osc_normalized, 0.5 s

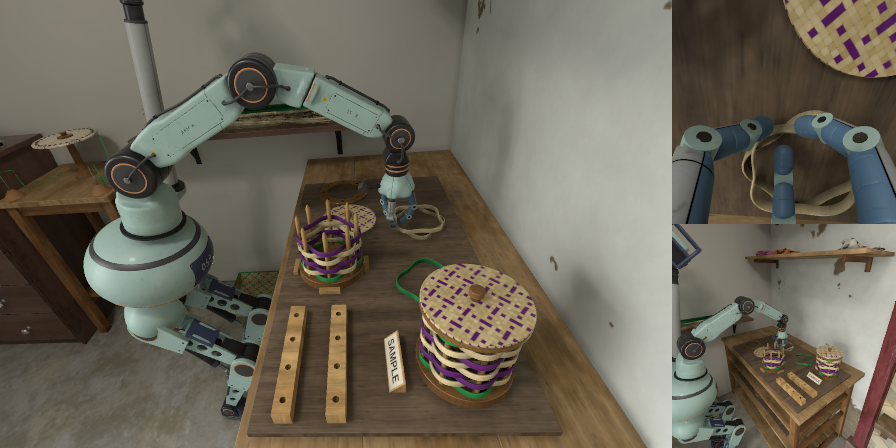R 607 40 58, 0 0 -100, 39 92 0, 22, tips 0 -19 146, 17 9 146, -17 9 146. Base. Camera 509 -745 591, -8 82 -56, 100 3 -9

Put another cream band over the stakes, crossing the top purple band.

[0.001, 0.002, -0.075, 0.000, 0.000, 0.000, 0.72, 0.000, 0.012, 0.001, -0.009, -0.009, 0.000, 0.013, -0.006, 0.000, 0.000, 0.000, 0.000]
